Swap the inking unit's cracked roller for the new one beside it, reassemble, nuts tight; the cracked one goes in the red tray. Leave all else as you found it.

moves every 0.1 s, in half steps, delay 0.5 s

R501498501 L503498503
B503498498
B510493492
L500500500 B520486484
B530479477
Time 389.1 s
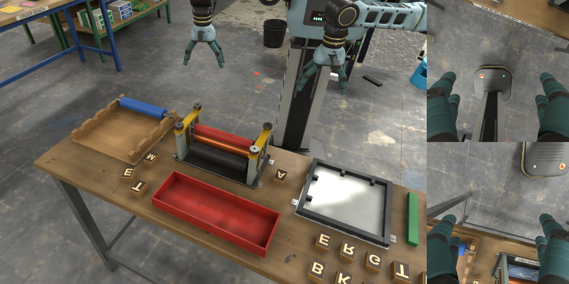C543 R489620490500600500599500484112t519434631i519566631m481566631r481434631e503529557 L582618442500600500401500516112t519566631i519434631m481434631r481566631e657571458

B539473470
B546468464
B551464460
B554461458
B555460457
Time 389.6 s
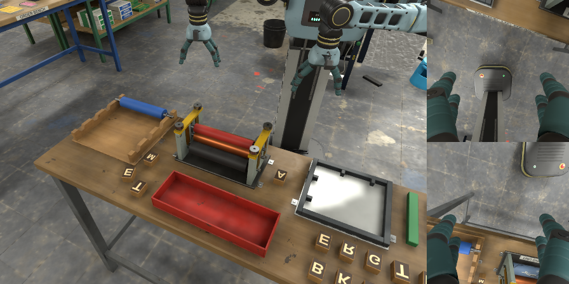C543 R483619490500600500598500481112t519434631i519566631m481566631r481434631e500530556 L575617439500600500402500519112t519566631i519434631m481434631r481566631e651571454

B554461458
B551464460
B546468464
B539473469
B531478476
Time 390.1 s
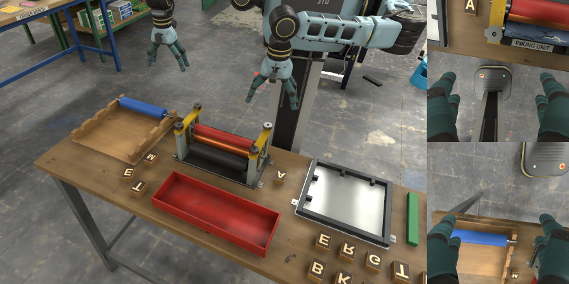C543 R453620486500600500595500468112t519434631i519566631m481566631r481434631e480530550 L537618423500600500405500532112t519566631i519434631m481434631r481566631e617571429

R507496504 B522485483
B511492491
hold
hold
hold
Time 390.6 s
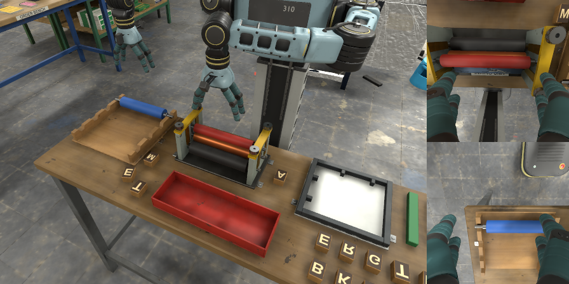C543 R424620487500600500590500456112t519434631i519566631m481566631r481434631e460529547 L499618414500600500410500544112t519566631i519434631m481434631r481566631e578571408

hold
hold
hold
hold
hold
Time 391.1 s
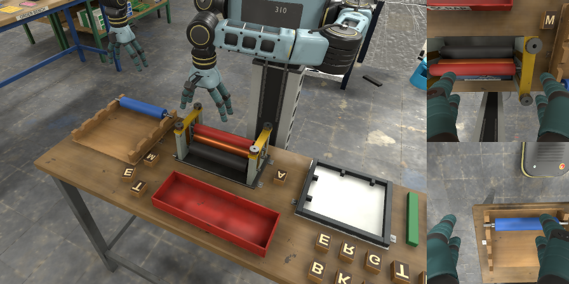C543 R420619488500600500589500454112t519434631i519566631m481566631r481434631e455529547 L493618414500600500411500546112t519566631i519434631m481434631r481566631e569571404

E503502
E521511
E552526
L502500501 E586543
E609554
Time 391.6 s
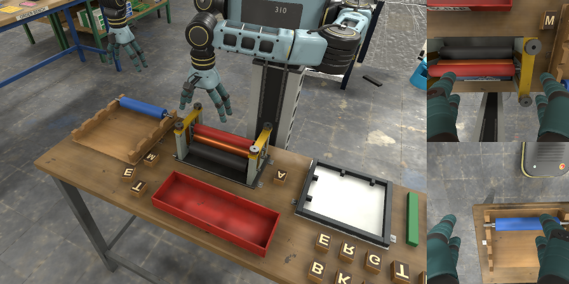C543 R419620488500600500589500454112t519434631i519566631m481566631r481434631e454530547 L492618413500600500411500546112t519566631i519434631m481434631r481566631e568571405

E614557
E598548
E565532
hold
hold
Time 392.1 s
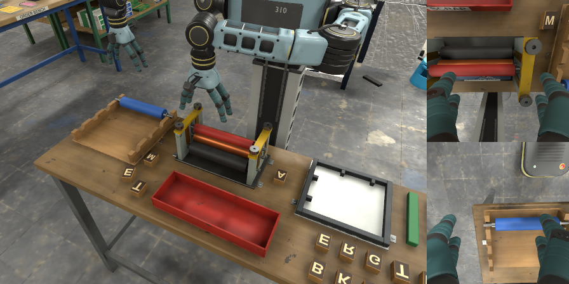C543 R419620488500600500589500454112t519434631i519566631m481566631r481434631e454530547 L492618413500600500411500546112t519566631i519434631m481434631r481566631e568571405

hold
hold
hold
hold
hold
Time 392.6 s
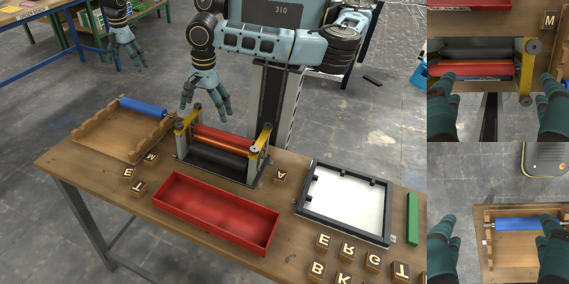C543 R419620488500600500589500454112t519434631i519566631m481566631r481434631e454529547 L492618413500600500411500546112t519566631i519434631m481434631r481566631e568571405

hold
R504500500496500497500
R508504498492502493500e488524521
R512506496485502488500e482542536
R517510489480500483500e476560546
R524514481478496478500e471572546
R533518468474492475500e463592543
R546518453470486471500e460604536
R558516433467478470500e453620522
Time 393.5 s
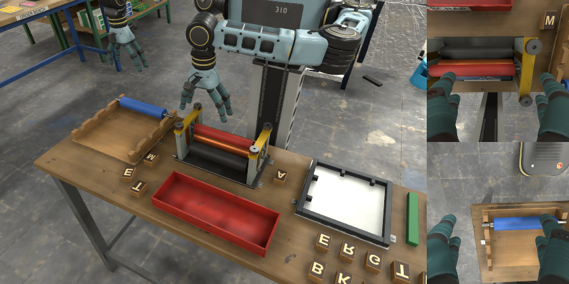C543 R420620488503600497588497453112t519434631i519566631m481566631r481434631e454531548 L492618413500600500411500546112t519566631i519434631m481434631r481566631e568571405

R572510417467468470500e446628500
R586498399468458471500e441626471
R598484388470448475500e438612439
R609470383471440483500e439594414
R617456385473432491500e445576391
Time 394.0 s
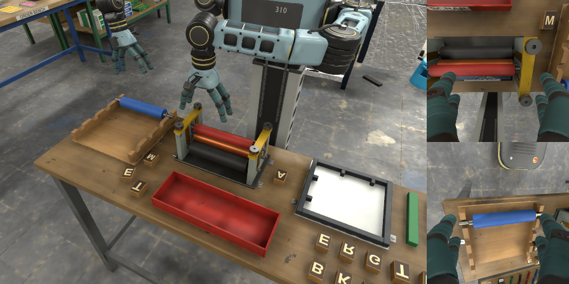C543 R426623481521596479588473461112t519434631i519566631m481566631r481434631e448546558 L492618413500600500411500546112t519566631i519434631m481434631r481566631e568571405

R619444393477428503500
R617436408482426513500e460534357
R609434423486426525500
R597432440490430534500
R582434454494436541500
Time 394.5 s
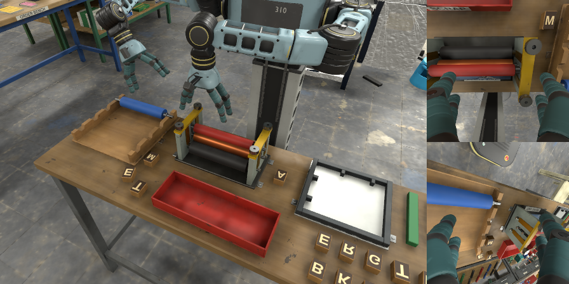C543 R445621458546584471588452501112t519434631i519566631m481566631r481434631e436571551 L492618413500600500411500546112t519566631i519434631m481434631r481566631e568571405

R568440466497444547500e518366402 Le497500499
R551446477497452548500e529338428
R532448484499462552500e537332450
R515450490500470549500e544368458
R511458495501478542500e540414464
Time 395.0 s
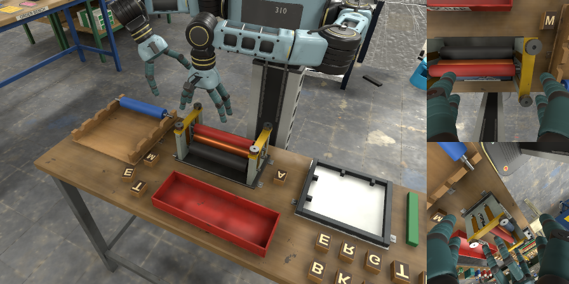C543 R468608440545588489579466551112t519434631i519566631m481566631r481434631e428579522 L492618413500600500411500546112t519566631i519434631m481434631r481566631e568571405

R504468496501484533500e534438474
R504476498501490524500e524458481
R502486499501494515500e514476488
hold
hold
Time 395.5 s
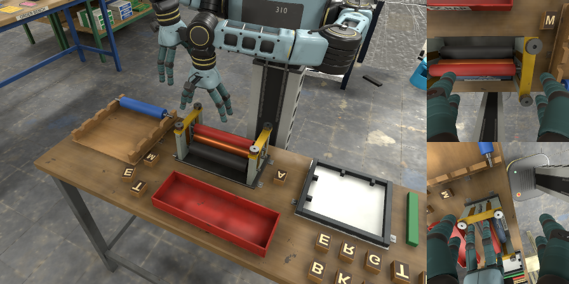C543 R476598436514599499566491575112t519434631i519566631m481566631r481434631e433554504 L493618413500600500411500546112t519566631i519434631m481434631r481566631e568571405

R503498501
hold
hold
hold
hold
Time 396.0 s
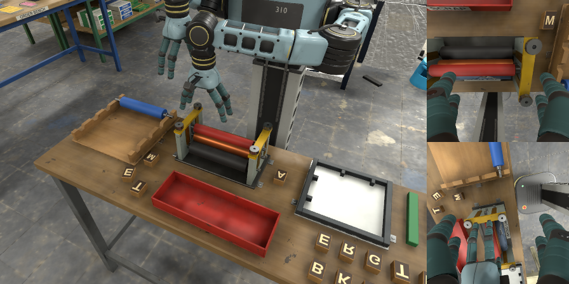C543 R476594435500600500561500579112t519434631i519566631m481566631r481434631e438545501 L492618413500600500411500546112t519566631i519434631m481434631r481566631e568571405

R505498502
hold
hold
R504498503
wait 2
R506502499500508500500t500503500i500497500m500497500r500503500 L512494501500510500500t500497500i500504500m500504500r500496500
R511506495500520500500t500512500i500488500m500488500r500512500 L524488499500522500500t500488500i500512500m500512500r500488500
R518518487498538501500 L548484494500544500500t500488500i500512500m500512500r500488500
R528530479498558501500t500511500i500489500m500489500r500511500 L570484487500566500500t500489500i500511500m500511500r500489500
R535548471498580501500t500511499i500490499m500490499r500510499 L597486480500594500500t500489500i500511500m500511500r500489500
R539560467500598500500t500511500i500489500m500489500r500511500e525492456 L615488476500616500500t500489500i500511500m500511500r500489500
R534568470500610500500t500511500i500489500m500489500r500511500e526492458 L624490471502630499500t500489500i500511500m500511500r500489500
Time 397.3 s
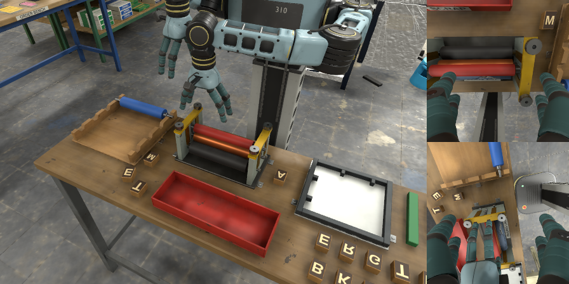C543 R476594435500600500562500579112t519435631i519565631m481565631r481435631e438545501 L493618413500600500412500547112t519565631i519435631m481435631r481565631e568571405

R529568477500612500500t500505500i500490500m500490500r500510500 L624494471502636499500t500500499i500504500m500504500r500496500
R518566487498602501500t500505500i500496500m500496500r500504500 L622496470501638497500t500496500i500507500m500507500r500493500
R508562494498586501500i500496500m500496500r500504500 L614500469499638498500t500496500i500504500m500504500r500496500
R500550500497562499500t500505500i500494500m500494500r500506500 L596502472499636498500i500504500m500504500r500496500
R498538501497540499500t500501500i500498500m500498500r500502500 L575504476501634497500t500495499i500507499m500507499r500493499
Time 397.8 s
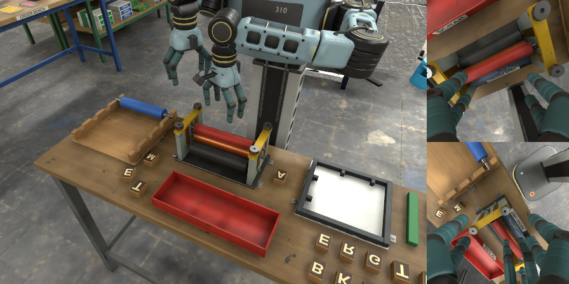C543 R481602430500600500590500544079t519454631i519548631m481548631r481452631e441544495 L507615410499600499447500585078t519547631i519452631m481452631r481548631e583571399

R496524502500522500500t500507499i500491499m500491499r500509499 L551508481501620497500t500489499i500518498m500518498r500482498
R499512503t500499500i500501500m500501500r500499500 L529510487501600497500t500500501i500501500m500501500r500499500
R499504503500502500500 L514518493499572498500t500503500i500496500m500496500r500504500
L503520496499548498500t500505500
L500520500500526500500
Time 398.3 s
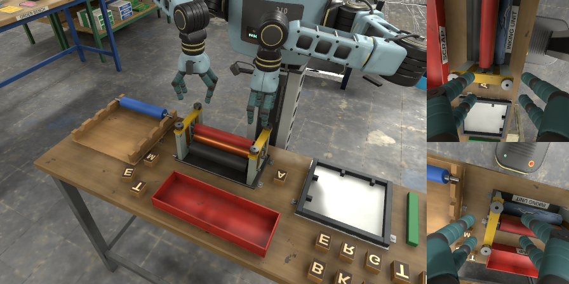C543 R485616427499600500597501475061t519462631i519539631m481539631r481461631e444544489 L532614403499600500544501590063t519539631i519460631m481460631r481540631e607574396

hold
R501500502
hold
L501500502
hold
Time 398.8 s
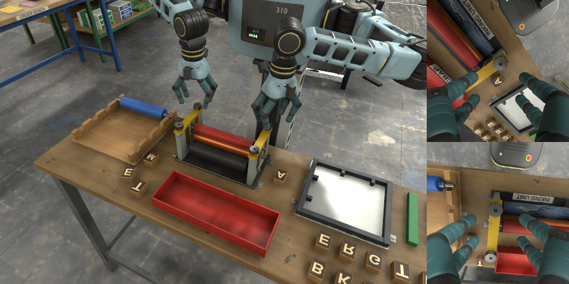C543 R484619427500600500594500466059t519462631i519537631m481537631r481463631e444545488 L539617400500600500591500541057t519537631i519464631m481464631r481536631e614576397

hold
hold
hold
R497498504 L500498504
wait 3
R501500502
hold
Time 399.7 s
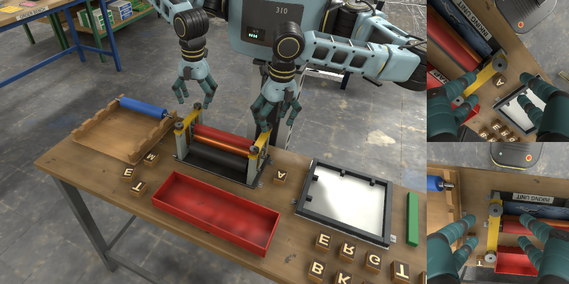C543 R484619427500600500594500466060t519462631i519538631m481538631r481462631e444545488 L539619400500600500593500537059t519538631i519463631m481463631r481537631e614577397

Rt500506500i500494500m500494500r500506500 Lt500494500i500506500m500506500r500494500
R500504504t500503500i500499500m500499500r500501500 L501504506t500498500i500503500m500503500r500497500
R500508504500498500500t500506499i500491499m500491499r500509499 L503508510499498498500t500493499i500511499m500511499r500489499
R499514507t500504500i500495500m500495500r500505500 L502514513499496498500t500495500i500505500m500505500r500495500
R501520506500496500500t500505500i500495500m500495500r500505500 L502520513i500505500m500505500r500495500
R501528506t500505500i500495500m500495500r500505500 L501526511t500496501i500504501m500504501r500496501
R502532504t500505500i500495500m500495500r500505500 L501532506t500498500i500503500m500503500r500497500e503504501
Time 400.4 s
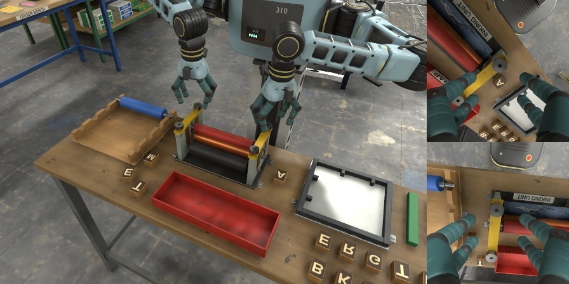C543 R484619427500600500594500466058t519463631i519537631m481537631r481463631e443545489 L539619400500600500593500537057t519537631i519463631m481463631r481537631e614577397

R501530502t500506499i500490498m500490498r500510498 L502530504t500491498i500513497m500513497r500487497e503504501
R501524502t500501500i500499500m500499500r500501500 L501524502t500497499i500505499m500505499r500495499
R501516502i500500501m500500501r500500501 L501516502t500491498i500513497m500513497r500487497
R499508503t500499501i500502501m500502501r500498501 L501508502t500503501i500495501m500495501r500505501
L501504502i500493502r500506502
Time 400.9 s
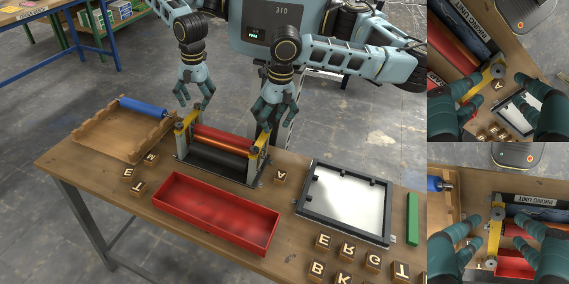C543 R484623427500600500595500468043t519471631i519530631m481530631r481470631e443546488 L539622402500600500592500538041t519529631i519472631m481472631r481528631e614579397

R501500502 Li500491502m500492502
Lt500502501i500496501
Lr500502500
hold
Rt500507500i500493500m500493500r500507500 Lt500494500i500506500m500506500r500493500
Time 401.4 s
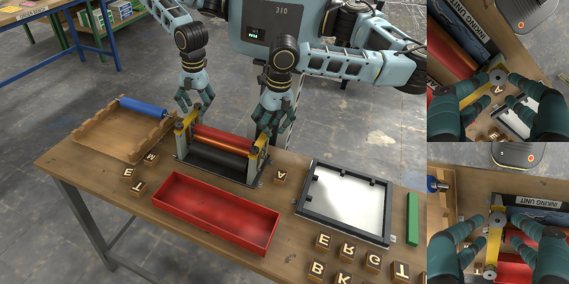C543 R484628427500600500595500468036t519474631i519526631m481526631r481474631e443548487 L539627402501600500592499538025t519521629i519481629m481482629r481518629e614579397

Rt500505499i500494499m500494499r500506499 L499498503500498500500t500488500i500512500m500511500r500488500
Rt500516494i500476491m500476491r500524491 Lt500495499i500506499m500505499r500495499
R501498502500498500500t500505500i500494500m500494500r500506500 Lt500484494i500524491m500523491r500477491
Rt500498501i500502501m500498501r500502501 L501500502499498503500t500473486i500539476m500538476r500462476
Rt500505499i500491497m500497500r500503500 Lt500465478i500548462m500545464r500456464
R501500502500496500500t500520491i500469484m500475486r500525486 L501498502500496500500m500534471r500467471
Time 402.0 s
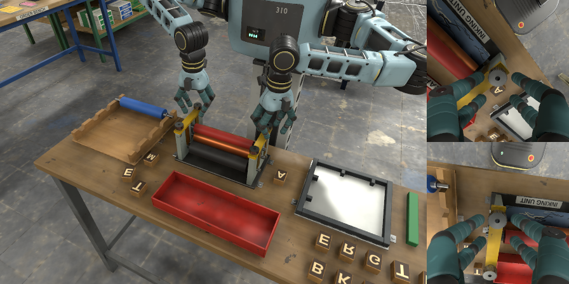C543 R484628427500600500595500468034t519475631i519525631m481525631r481475631e443548487 L539628402500600500592500538035t519525631i519474631m481475631r481525631e615580397

R501500502500494500500t500532481i500455467m500460468r500540468 L501498502500494500500t500466479i500547462r500467471
R501498502500486500500t500533479i500454462m500464468r500536468 L501498502500486500500
R505498502500470500500t500534480i500453462m500465469r500535469 L504498504500470500500
R509498500500448500500t500533480i500452461 L507496505500448500500
R514498502500414500500 L510496511500414500500
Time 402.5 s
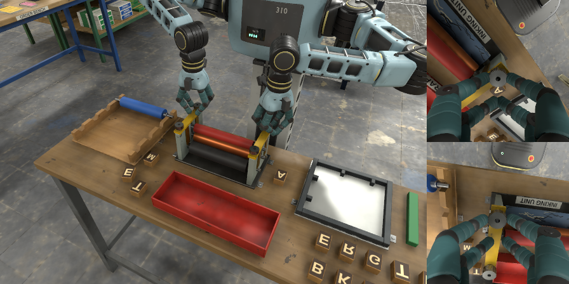C543 R484627427500600500595500469023t519480631i519519631m481513630r481487630e443548487 L539628402500600500592500540018t519517630i519483630m481495626r481505626e615580397

R520498504500386500500e500510491 L513496516500384500500
R522498509500368500500e498510492 L510498520500366500500
R520498512500360500500e497512495 L509498522500358500500
R518498518500358500500e493516499 L503498523500356500500
R514498520500358500500e492516502 L499496525500356500500
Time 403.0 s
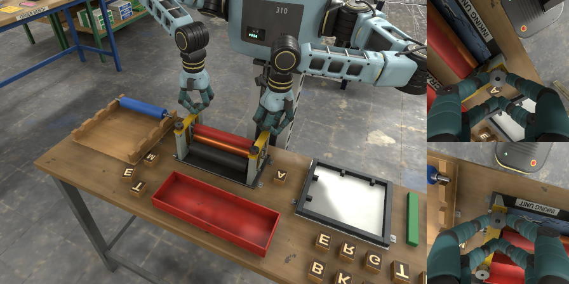C543 R485628427500600500599500484018t519483629i519517630m481505626r481495626e442549487 L539628402500600500585500553018t518517629i519483630m481496625r481505626e615580398

R512498523500358500500e489516505 L494496523500356500500
R507498523500358500500e488516508 L491498522501356502500
R502498526500358500500e487516511 L485498519501356502500
R499498525500360500500e485516514 L483496515500356500500
R494498523500360500500e484516517 L479496513500356500500
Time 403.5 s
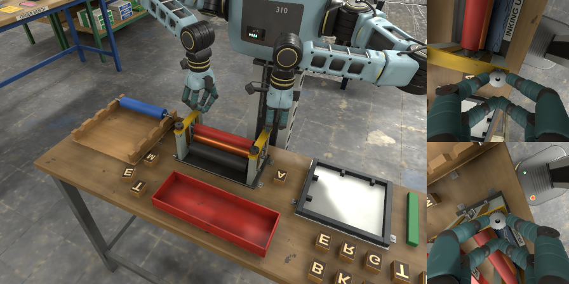C543 R489628429500600500572500570018t519483629i519517630m481505626r481495626e442551486 L541628406500600499508501600018t518517629i519483630m481496625r481505626e617580398

R488498521500358500500e485516519 L479498508500358500500
R485498519500358500500e485518519 L479498502498358501500
R483498515500358500500e485518519 L479498497498358501500
R480498510500358500500e485516519 L479496495498358501500
R479498506500358500500e487514518 L481496489500358500500
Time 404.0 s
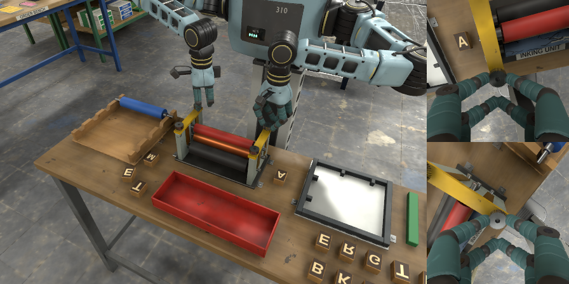C543 R490628433500600500475500597018t519483629i519517630m481505626r481495626e439555488 L539628410500600500417500556018t518517629i519483630m481496625r481505626e614580397

R479498502499358498500e491514513 L484496486500358500500
R479498497500358500500e492512511 L489498483500358500500t500467480i500548461
R480498492500358500500e494512505 L493498481498356501500
R483498488500358500500e497512499 L496498479498356501500
R487498484500358500500e499512494 L501496479497358499500
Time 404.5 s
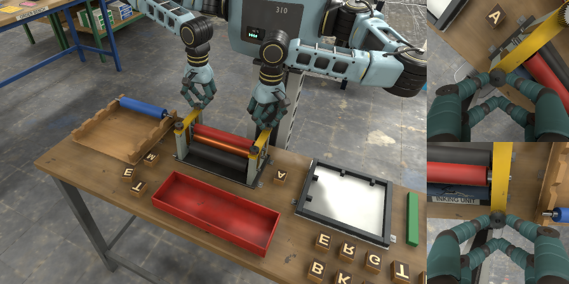C543 R487628436500600500404500527018t519483629i519517630m481505626r481495626e436558492 L535628410500600500410500456018t518516629i519483630m481496625r481505626e609581397

R491498482500358500500e502512490 L506496481499358498500
R495498480500358500500e503510487 L512496483500358500500
R499498480500366500500e505508484 L512498485500366500500
R501498488500404500500 L511498490498404501500
R502498495
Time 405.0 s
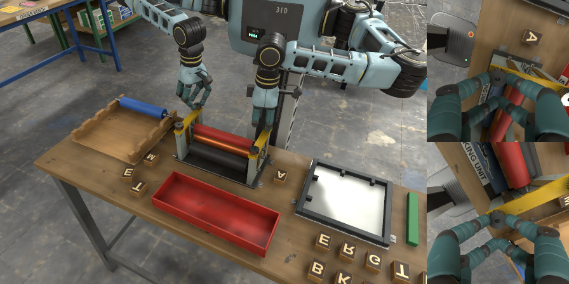C543 R482628435500600500428500430018t519483629i519517630m481505626r481495626e434561494 L532628407500600501494501400018t518517629i519483630m481496625r481505626e608581396

R500498500500482500500
hold
hold
hold
R499498503500504500500t500525487i500460473m500472479r500528479 L499498503500504500500t501474487i499540473m500527480r500473480
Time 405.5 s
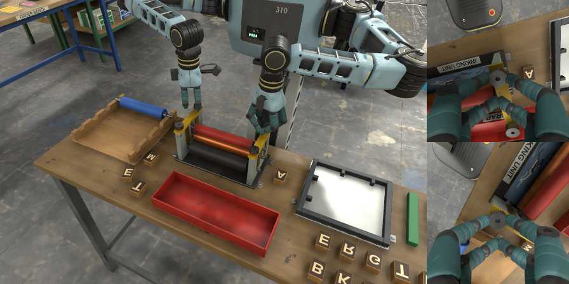C543 R481628431499600500517500402018t519483629i519517630m481505626r481495626e435563491 L534628403500600500579501439018t518517629i519483630m481496625r481505626e610581397

R500498504500508500500t500509497i500484494m500489494r500511494 L499498503500508500500t500491497i500516494m500510495r500490495
R500498504500510500500t500499500i500501500m500501500r500499500 L499498503500510500500t500501500i500499500m500499500r500501500
R500498504502518499500t500497500i500503500m500503500r500497500 L497498504499518498500t499503500i500497500m500497500r500503500
R501498511502554499500t500496500i500504500m500504500r500496500 L493498508499554498500t500504500i500495500m500496500r500504500
R502500517500596500500 L489498514500596500500i500497500
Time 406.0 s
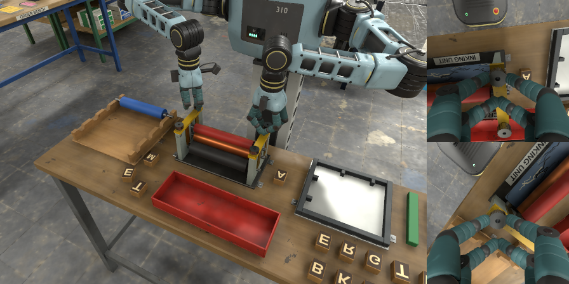C543 R481628431499600500525500403018t519483629i519517630m481505626r481495626e435563491 L534628402499600500584500445018t518517629i519483630m481496625r481505626e610581397

R505500522500628500500e496490513 L490498521500628500500t500502500
R508498525500642500500m500509502r500491502e497488513 L492498524500642500500i500499500m500492502r500508502
R512498523500644500500t500499501i500501500m500511503r500489503e501488506 L497500526500644500500i500499500m500489503r500511503
R516498519500646500500i500502500m500511503r500489503e502488504 L501500524500646500500t500501501m500489504r500511504
R521500514500644500500t500499501m500508502r500492502e504488496 L507500523500646500500i500499500m500491503r500508503
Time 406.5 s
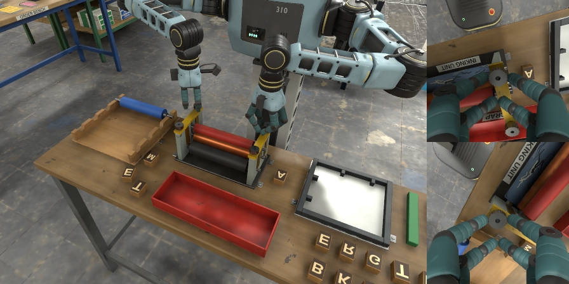C543 R481627432500600500505500400026t519479630i519521631m481508627r481492627e435563492 L533627403500600500571500430026t518521630i519479631m481492626r481509626e609581397

R523500511500646500500m500505502r500495502e505488493 L511498521500646500500t500501501r500505502
R525498505500644500500e509486487 L516498519500644500500r500503501
R523498502500646500500t500499500m500502501r500498501e511486486 L520498517500644500500r500502500
R522498495500646500500e513486482 L522500513500644500500m500499500
R521500492500646500500m500501500r500499500e516486479 L522500509500644500500r500501500
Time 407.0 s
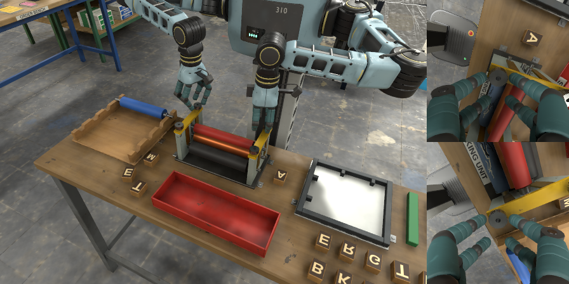C543 R483627436500600500417500445030t519477630i519523631m481519629r481481629e434561494 L532627408500600500476500403030t518523630i519477631m481481629r481519630e607581396

R518500487500644500500e516486479 L523500502500644500500
R517498485500644500500e518484478 L523498497500646500500
R512498483500644500500e517482480 L521498494500646500500
R508498480500646500500 L520498490500646500500
R501500479500646500500 L517500485500644500500
